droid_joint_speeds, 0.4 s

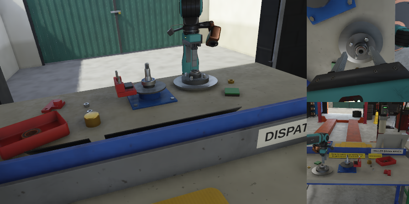R joints 35 -20 119 0 81 -108, 378 -220 109, 0 -1 -100, -96 30 0, 66. Camera 1168 -785 371, -82 38 -42, 45 89 -8

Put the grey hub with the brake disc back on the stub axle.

[-0.06, -0.02, 0.05, 0.00, -0.03, -0.06, 0.40]
